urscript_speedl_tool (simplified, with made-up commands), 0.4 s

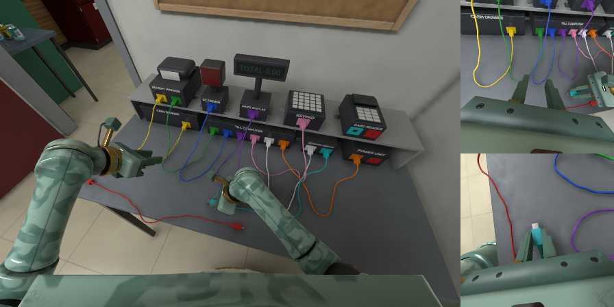R -53 603 238, -48 87 11, 21 -1 98, 18. L -232 431 310, 37 72 59, 85 0 -53, 33. Base. Head 0 53. Camera 628, 0 80 60, 100 0 0

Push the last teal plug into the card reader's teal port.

right: speedl(in_tool([-0.004, 0.039, -0.169, -0.17, 0.00, 0.28]), a=5)
right: rq_move(255)
left: speedl(in_tool([0.000, 0.000, 0.000, 0.00, 0.00, 0.00]), a=5)
left: rq_move(178)
set_base([0.000, 0.000, 0.000])
set_head([0.00, 0.00])
